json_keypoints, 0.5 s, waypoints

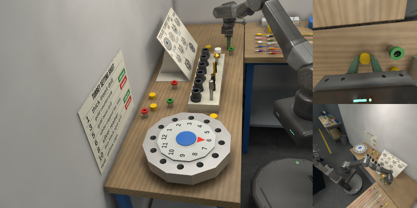R 187 -687 28, 1 0 -100, 38 92 0, 33. Base. Camera 781 919 895, -5 -80 -60, -98 16 -13
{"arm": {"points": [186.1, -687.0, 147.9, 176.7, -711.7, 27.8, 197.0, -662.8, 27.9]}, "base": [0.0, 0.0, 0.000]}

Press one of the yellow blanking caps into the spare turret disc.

{"arm": {"points": [187.9, -685.6, 170.7, 180.8, -703.1, 50.7, 195.2, -668.1, 50.7]}, "base": [-0.2, -0.2, 0.000]}
